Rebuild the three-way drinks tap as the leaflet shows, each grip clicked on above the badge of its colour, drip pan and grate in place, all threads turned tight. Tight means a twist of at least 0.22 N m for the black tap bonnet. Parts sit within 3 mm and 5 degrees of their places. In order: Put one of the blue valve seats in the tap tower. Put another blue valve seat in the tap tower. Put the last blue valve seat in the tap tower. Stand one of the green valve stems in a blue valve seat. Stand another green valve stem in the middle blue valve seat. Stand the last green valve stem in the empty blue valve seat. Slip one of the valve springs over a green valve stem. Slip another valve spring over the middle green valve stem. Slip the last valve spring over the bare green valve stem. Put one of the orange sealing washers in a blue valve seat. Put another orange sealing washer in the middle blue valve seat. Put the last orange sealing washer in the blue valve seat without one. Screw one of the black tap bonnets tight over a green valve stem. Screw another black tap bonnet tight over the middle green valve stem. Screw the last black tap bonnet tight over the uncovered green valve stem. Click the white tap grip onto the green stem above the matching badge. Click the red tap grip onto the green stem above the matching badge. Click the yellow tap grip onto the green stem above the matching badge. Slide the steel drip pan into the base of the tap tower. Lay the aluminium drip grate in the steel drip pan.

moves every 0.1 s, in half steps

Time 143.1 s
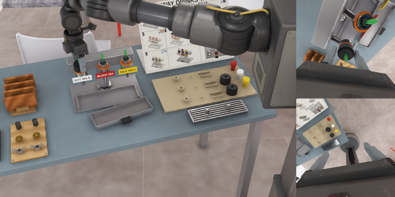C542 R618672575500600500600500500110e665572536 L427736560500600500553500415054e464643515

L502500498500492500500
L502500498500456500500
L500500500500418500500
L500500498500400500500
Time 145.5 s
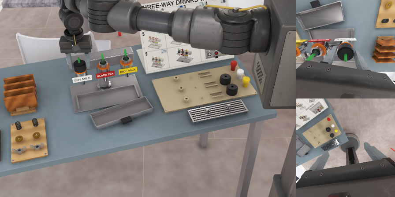C542 R618672575500600500600500500110e665572536 L427736560500600500400500491054e464651514

L502500500500402500460e498496502
L500502498500438500460
L500500500500478500460
L500502498500498500460
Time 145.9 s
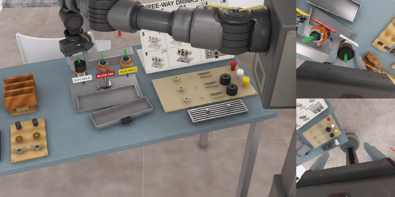C542 R618672575500600500600500500110e665572536 L427736560500600500416500446044e464650514

L500502498500508500490
L500502498500546500490
L500502498500588500490
L500502498500608500500
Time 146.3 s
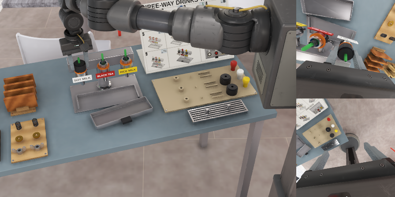C542 R618672575500600500600500500110e665572536 L428736560500600501403500476044e464650514

L500500498500612500500
L500500498500610502500
L500500500500612502500e500486500
L500500500500612502500
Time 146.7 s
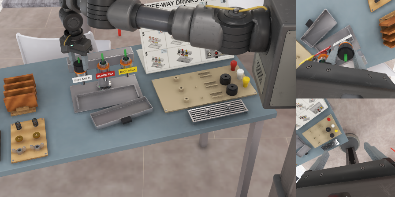C542 R618672575500600500600500500110e665572536 L428736560501600501417500555044e464648514

L500500500500612502500
L500500500500608502500
L500500500502610502500
L500500500502610500500
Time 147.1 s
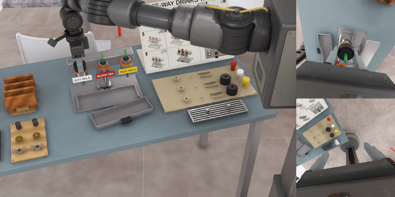C542 R618672575500600500600500500110e665572536 L428736560500600500485500599044e464646515

L500500500502608500500
L500500500502610500500
L500500500502610500500
L500500500502610500500e499504494
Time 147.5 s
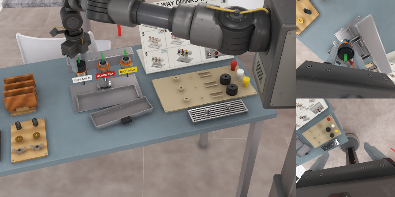C542 R618672575500600500600500500110e665572536 L428736560500600500563500578044e464645515

L500500500502608500500
L500500500502610500500
L500500500500602500500
L500498500500564500500
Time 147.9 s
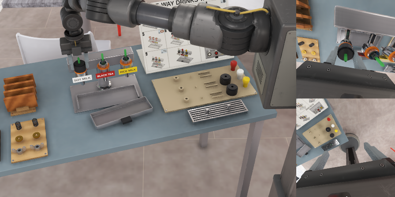C542 R618672575500600500600500500110e665572536 L428736560500600500599500510044e464645515

L500498500500524500500
hold
hold
L500498500500504500510
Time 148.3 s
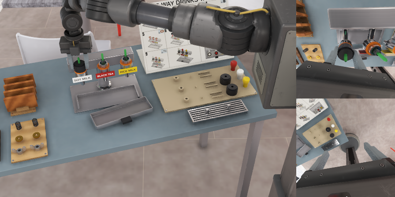C542 R618672575500600500600500500110e665572536 L428736560500600500600500501044e464644515

hold
hold
hold
L502496500
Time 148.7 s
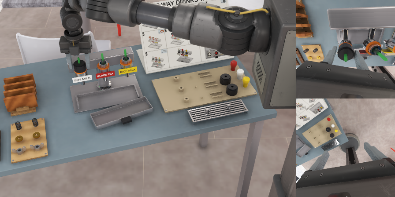C542 R618672575500600500600500500110e665572536 L427736560500600500600500500054e464644515

L500476500
L500454500
L504436499
L516430502
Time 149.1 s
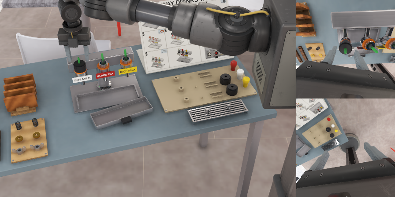C542 R618672575500600500600500500110e665572536 L428726560500600501600500500054e463641513

L551452511
L584482518
L602496521
L606500523
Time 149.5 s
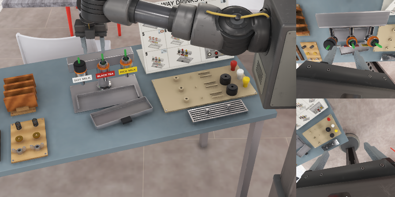C542 R618672575500600500600500500110e665572536 L446721564499600500600501499054e462638508

L608502523
L608502523
L608502523
L608502521
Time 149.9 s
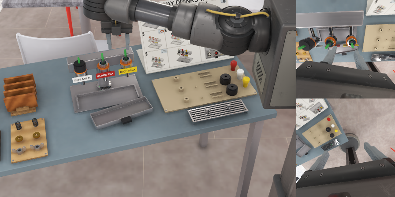C542 R618672575500600500600500500110e665572536 L468721569499600500600501499054e462638510

L608504521500496498500
L606510521500490498500
L596518518500478498500
L585526514498468498500
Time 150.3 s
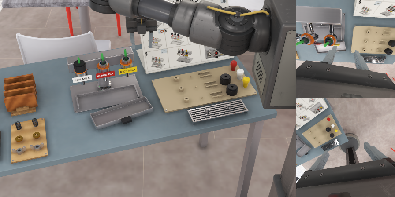C542 R618672575500600500600500500110e665572536 L490724573499600501599501511054e466637519

L573528512498464498500
L565528511500464498500
L561526509500464498500e519504535
L563526509500464500500
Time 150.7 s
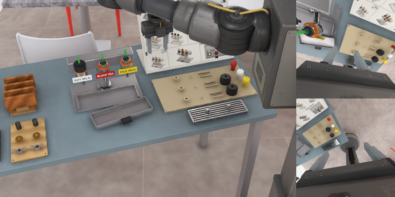C542 R618672575500600500600500500110e665572536 L504730576500600500593500538054e471639528

L563526509500464500500
L563528509500464500500
L561526511500464500500
L563528511500464498503
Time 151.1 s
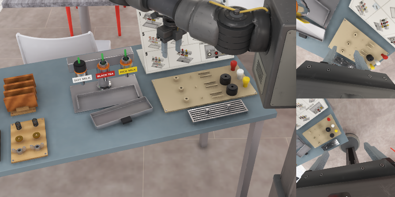C542 R618672575500600500600500500110e665572536 L517736578500600500579500562054e478642538

L561526509502464498500
L561526509502464500500
L561526509500464500500e540516542
L561526511500464500500e543516540
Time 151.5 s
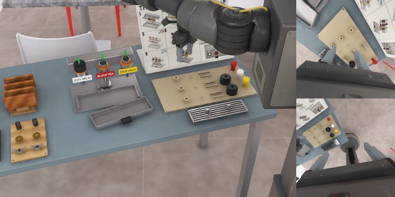C542 R618672575500600500600500500110e665572536 L531742580500600501559500581057e485647547

L563528509500462500500e547520541
L563528509500464500500
L561526509500464498500
L561526509500464498500
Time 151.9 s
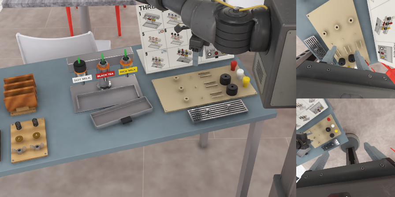C542 R618672575500600500600500500110e665572536 L544748582500600500535500594057e495652555

L563526511500464500500
L563528511500464500500
L561526511500464500500
L561526509500464500500
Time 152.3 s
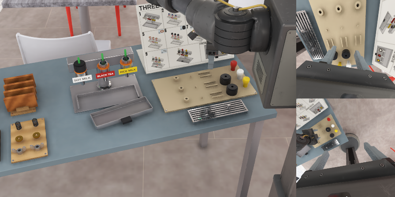C542 R618672575500600500600500500110e665572536 L558754585500600500508500600057e507658561

L561526509500464500500
L561528509502464500500
L559534508502464500500
L553538508500468498500e553530514
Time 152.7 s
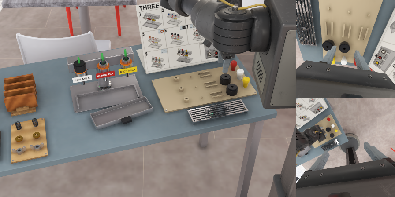C542 R618672575500600500600500500110e665572536 L571761586500600500481500598057e519665565

L534540505500480498500
L514538502
L504524501502498500500
hold
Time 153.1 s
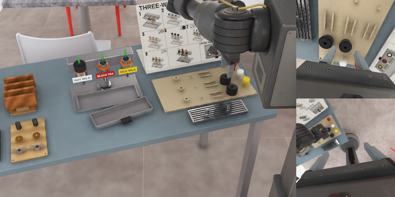C542 R618672575500600500600500500110e665572536 L574767587500600501474499597057e524670566

L498500500500500500500
hold
L500502500
L500514500
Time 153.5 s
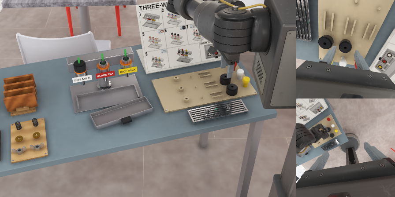C542 R618672575500600500600500500110e665572536 L574768587500600500474500597057e524670566

L500528498
L500538498
L502538500
L500534500
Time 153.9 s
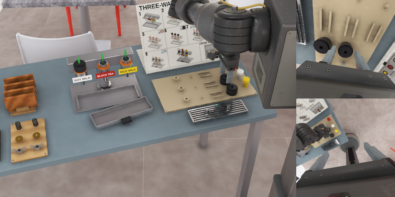C542 R618672575500600500600500500110e665572536 L574776587500600500475500597057e526675565

L500528500
L500516500
hold
L500500500
L500500500500500500460
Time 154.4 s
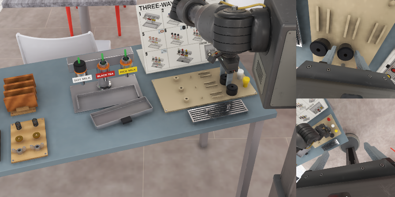C542 R618672575500600500600500500110e665572536 L574779587500600500475500597057e527677564

L500500500500500500460
L500500500500500500460
L500500500500500500460
L500500500500500500490
L500500500500500500490
L500500500500500500490
hold
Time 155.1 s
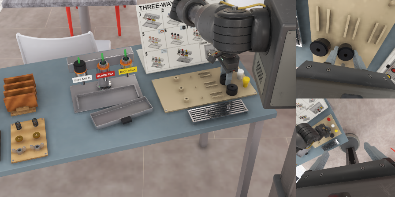C542 R618672575500600500600500500110e665572536 L574779587500600500475500597044e527678564

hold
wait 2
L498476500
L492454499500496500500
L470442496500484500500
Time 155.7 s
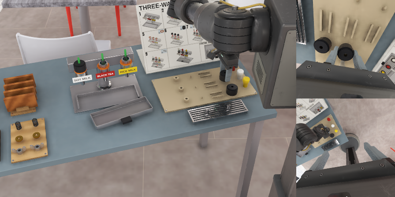C542 R618672575500600500600500500110e665572536 L573773587500600500472500596044e525675565

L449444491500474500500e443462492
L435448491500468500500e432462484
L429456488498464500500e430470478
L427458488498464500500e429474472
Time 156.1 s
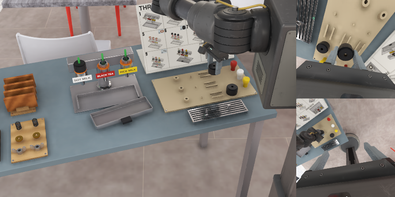C542 R618672575500600500600500500110e665572536 L558762585500600501449500586045e511667561

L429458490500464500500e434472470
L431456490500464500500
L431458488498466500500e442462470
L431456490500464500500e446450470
